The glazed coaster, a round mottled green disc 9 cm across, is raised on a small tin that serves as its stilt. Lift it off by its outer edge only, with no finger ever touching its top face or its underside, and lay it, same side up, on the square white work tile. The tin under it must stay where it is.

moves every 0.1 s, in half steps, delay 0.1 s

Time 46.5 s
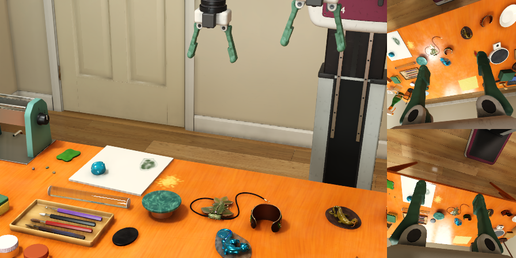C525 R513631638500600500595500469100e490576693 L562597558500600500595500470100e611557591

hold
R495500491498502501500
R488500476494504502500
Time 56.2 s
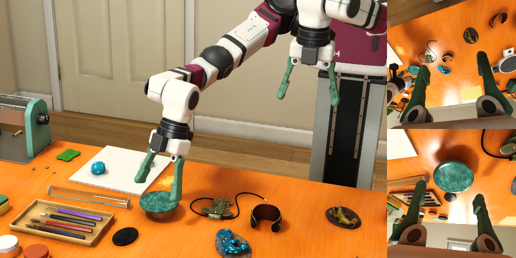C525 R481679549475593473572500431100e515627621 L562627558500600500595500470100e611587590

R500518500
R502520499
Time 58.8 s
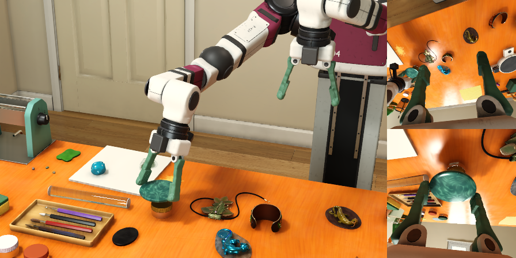C525 R481678549474593473572500431087e515627621 L563627558500600500595500470100e611587590

hold
R500496500
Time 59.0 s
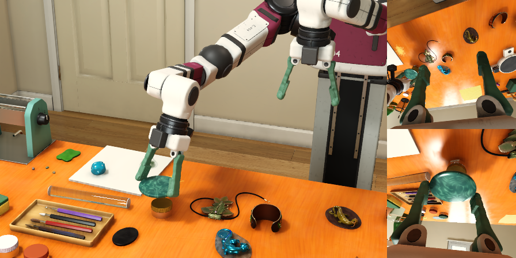C525 R481676549475593473572500431087e515627621 L562627559500600500595500470100e611587590

hold
hold
R496500511500502500500
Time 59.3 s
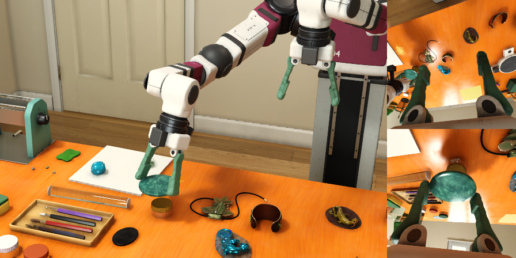C525 R481675549475593473572500431087e514626621 L562627558500600500595500470100e611587590

R492500525
R485500541500502500500
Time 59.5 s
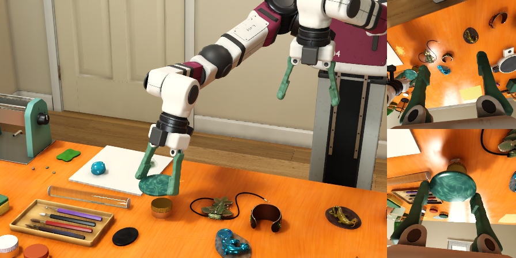C525 R480675550474593473572500431087e514627622 L563627558500600500595500470100e611587590

R479500555500504500500
R473500570500506500500
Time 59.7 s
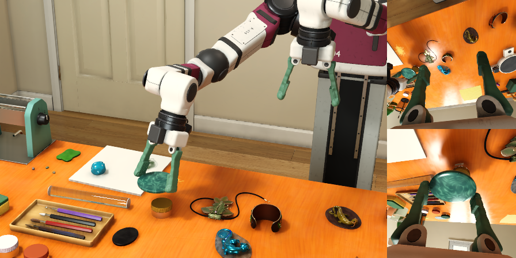C525 R479675554474593473572500430087e511632626 L563627558500600500595500470100e611587590

R468500580500506500500
R466500587502504499500
